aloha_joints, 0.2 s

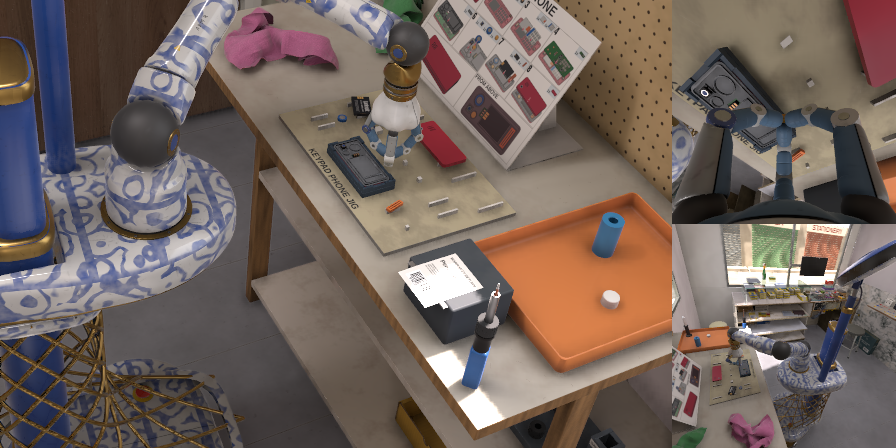R joints 130 -59 94 104 61 80 8, 509 -24 47, 1 0 -100, 54 -84 0, 4, tips 0 -11 133, 9 5 133, -8 5 133. Torso joints 547. Base. Camera -265 -1440 1351, 32 66 -68, 93 -35 10
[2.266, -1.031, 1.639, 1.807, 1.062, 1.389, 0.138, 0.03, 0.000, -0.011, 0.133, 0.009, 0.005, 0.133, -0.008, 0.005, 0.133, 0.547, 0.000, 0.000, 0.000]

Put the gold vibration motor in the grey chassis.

[2.119, -0.969, 1.615, 1.941, 1.012, 1.331, -0.078, 0.00, 0.000, -0.008, 0.131, 0.005, 0.002, 0.130, -0.005, 0.003, 0.130, 0.547, 0.000, 0.000, 0.000]
